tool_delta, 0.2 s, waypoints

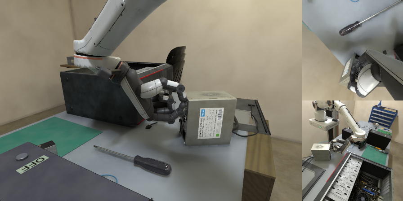R 102 171 483, 100 0 2, 0 99 14, 0, tips 24 54 155, 27 76 156, 9 62 97, -14 57 86, -29 56 78. Camera 314, 0 33 95, 100 1 0

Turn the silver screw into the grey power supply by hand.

R500499500500499530500t501506497i501496498m500500496r500501496l500501497
